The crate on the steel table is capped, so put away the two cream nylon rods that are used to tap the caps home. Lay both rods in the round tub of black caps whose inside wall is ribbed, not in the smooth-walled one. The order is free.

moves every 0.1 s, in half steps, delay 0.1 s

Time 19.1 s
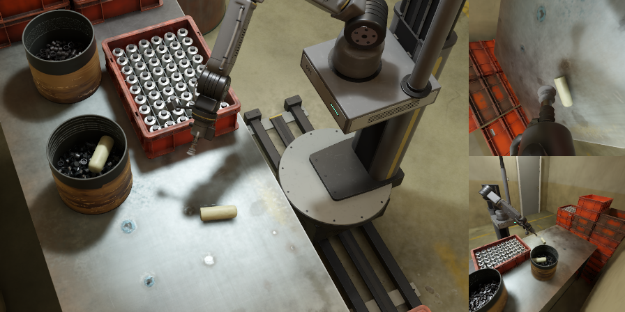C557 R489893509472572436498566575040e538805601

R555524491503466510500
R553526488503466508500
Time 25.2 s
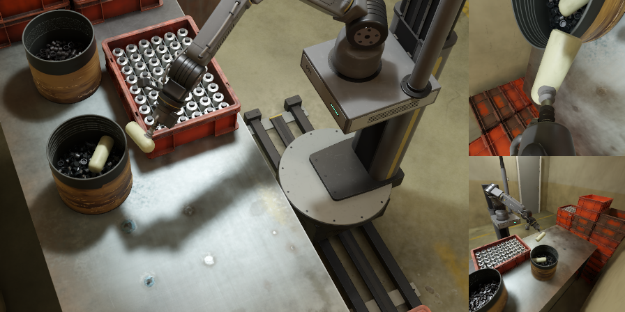C557 R458868507449570450529568567000e539803591

R408500526494536497500
R410504524494536499500
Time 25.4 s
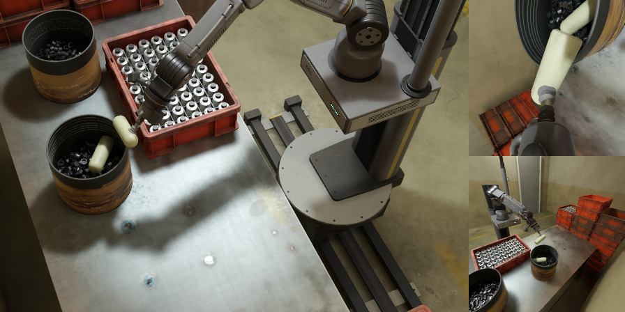C557 R448867510444570457539569561000e537806587

R416506523496534498500
R433504518496526498500
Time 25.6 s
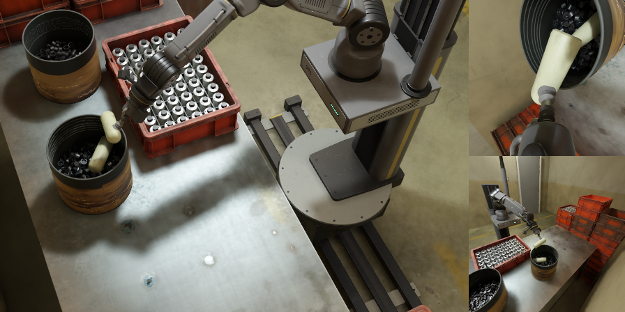C557 R437868512439570463548570553000e534812583

R453502512498518498500
R477500508500510500500
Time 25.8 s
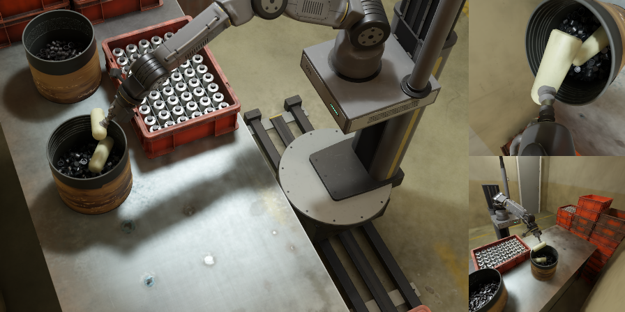C557 R430868514436570468554570547000e532818579

R492502503
R500500500
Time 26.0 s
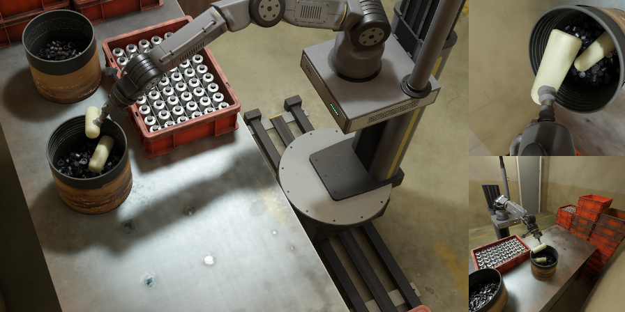C557 R427868515435570471556570544000e531821577

hold
hold
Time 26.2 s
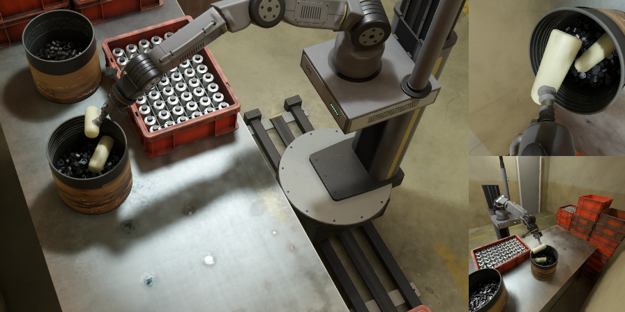C557 R426868515435570471556570544000e531821577

hold
R494514500494506497500
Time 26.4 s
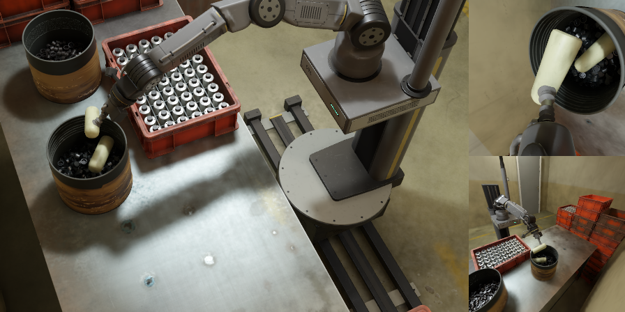C557 R427868515435570471556570544000e531821577

R488532501488512495500
R480552500483518493500
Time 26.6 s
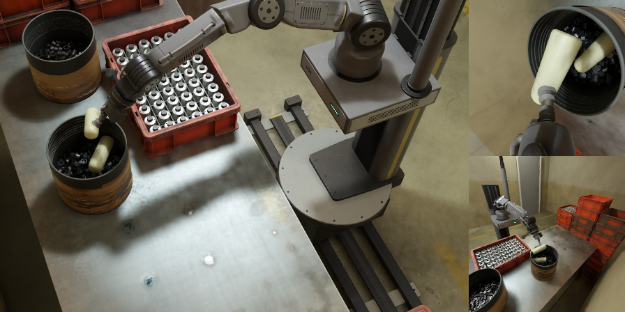C557 R426871515435570471558571540000e531822576

R478566500479522492500
R476578500483518493500
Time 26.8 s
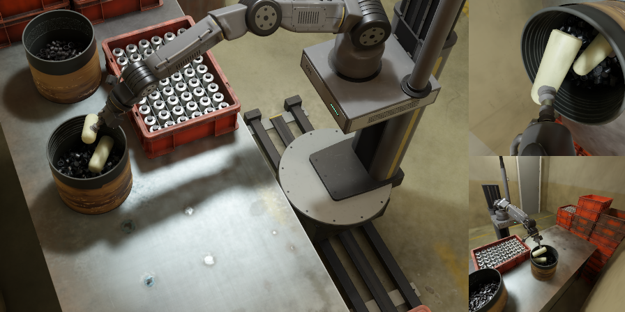C557 R423877515435570471563571530000e530827575

R480580498492512497500
R486566495496506498500
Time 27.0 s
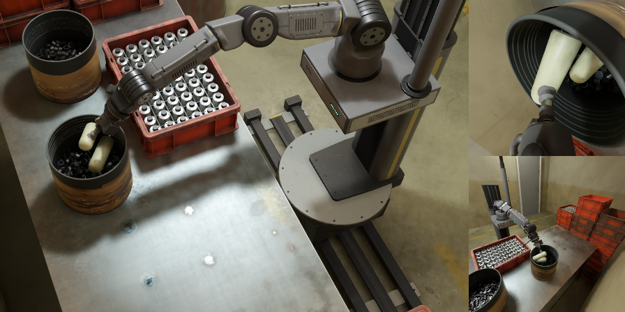C557 R421886515435570471567571523000e528835572

R492546497
R496530500
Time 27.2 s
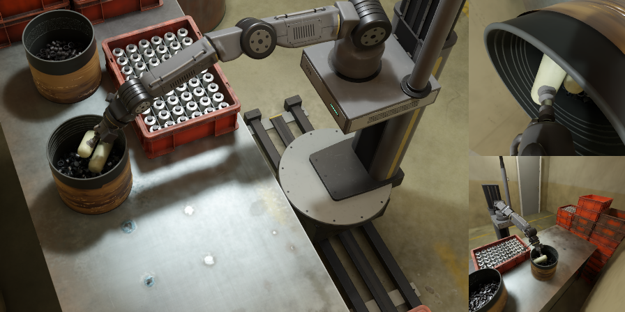C557 R419893515435570471567571521000e528843569

R500520498
hold
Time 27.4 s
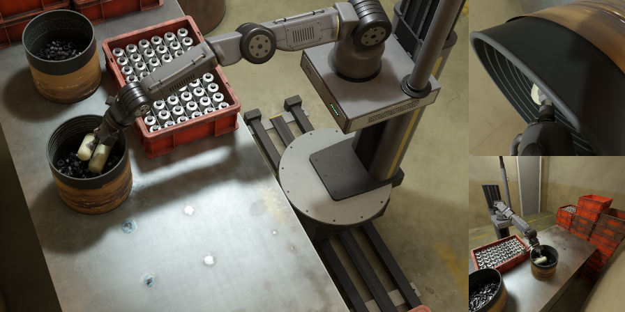C557 R419896515435570471567571521000e528847568

R500502500
hold
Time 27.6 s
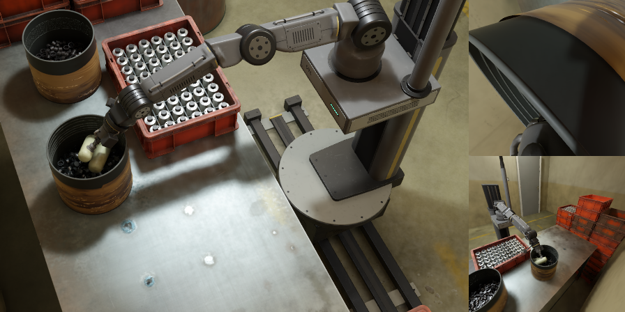C557 R419897515435570471567571521000e528848568

hold
R500498502500500500530
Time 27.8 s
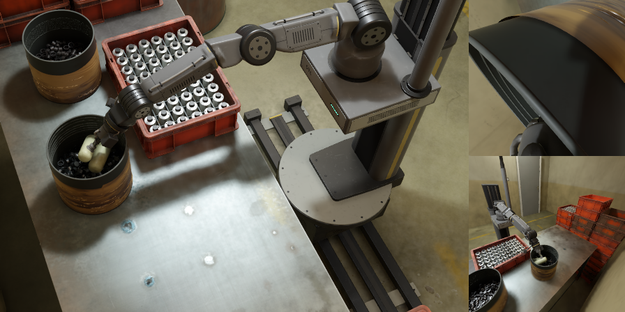C557 R419897515435570471567571521000e528848568

hold
hold
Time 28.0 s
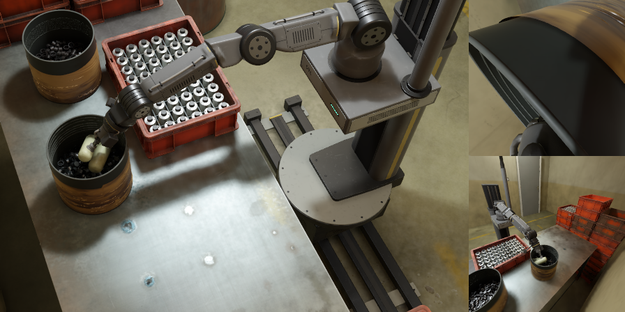C557 R419897515435570471567571521000e528848568

hold
hold
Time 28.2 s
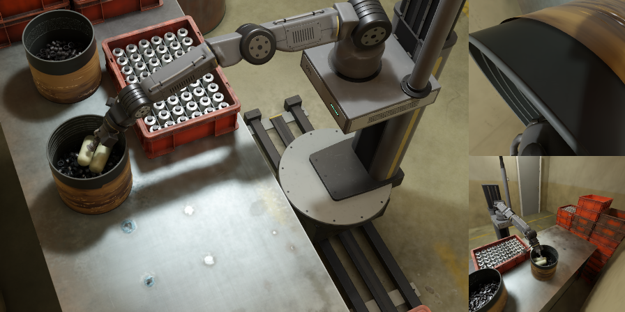C557 R419896515435570471567571521040e528847568

hold
R502498500
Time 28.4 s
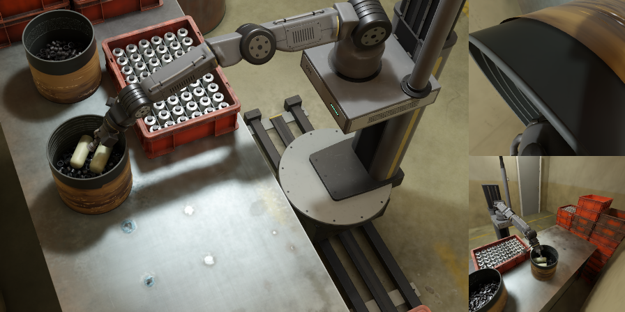C557 R419896515435570471567571521040e528847568

R508486501
R514470505
